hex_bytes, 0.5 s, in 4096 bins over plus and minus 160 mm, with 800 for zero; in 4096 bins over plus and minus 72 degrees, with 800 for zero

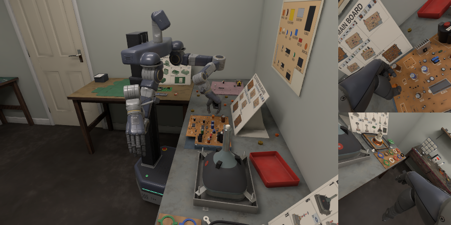R -149 524 716, 0 100 0, 14 0 -99, 96, tips 15 -12 123, 21 106 124, 4 106 125, -13 107 122, -28 104 102. L 249 605 1149, -11 99 3, -98 -11 18, 17, tips 15 -24 124, 15 -69 125, 6 -43 74, -10 -40 66, -22 -39 59. Base. Camera 1443, -3 46 89, 100 6 0

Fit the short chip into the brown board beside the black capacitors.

8008008008008008000008008008008008008008008008008008008008008008002436428018187FE7DBD2F800800800800800800800800800800800800800800800800800800
